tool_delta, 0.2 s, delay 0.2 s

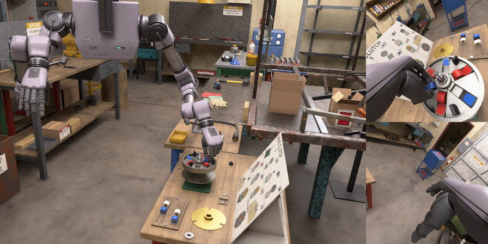R -473 378 1069, 0 100 0, 14 0 -99, 96, tips 15 -12 123, 26 105 124, 5 106 125, -16 106 122, -40 102 103. L 138 652 1259, 0 100 0, -44 0 90, 8, tips 14 -30 124, 22 -62 125, 5 -44 66, -12 -42 59, -27 -38 54. Base. Camera 778, 1 36 93, 100 -4 0

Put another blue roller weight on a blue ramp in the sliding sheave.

L500500466500500500501t500501500i500500500m500500501r500500500l500500501 B500500500
